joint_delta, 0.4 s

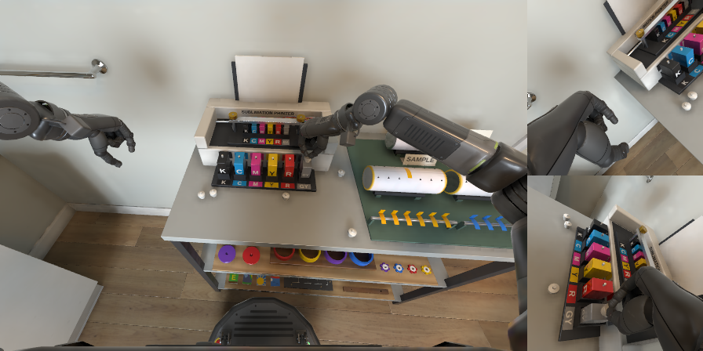R joints 73 45 -72 95 86 -58 -15, 516 -131 120, 3 2 -100, 50 86 3, 0, tips 15 39 123, 17 53 123, 6 44 70, -10 40 62, -21 40 56. L joints 45 75 -31 117 74 -72 20, 440 343 193, 0 -1 -100, -96 27 -1, 21, tips 15 -22 124, 15 -72 126, 7 -44 74, -10 -40 66, -21 -39 59. Torso joints 319. Base. Head 0 50. Camera 78 2 564, 63 0 -78, 0 -100 0

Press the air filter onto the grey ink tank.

R485496494490495510486500t500502500i500499500m500500500r500501499l500500500 L502497499498499497499499t500500500i500500500m500500500r500500500l500500500
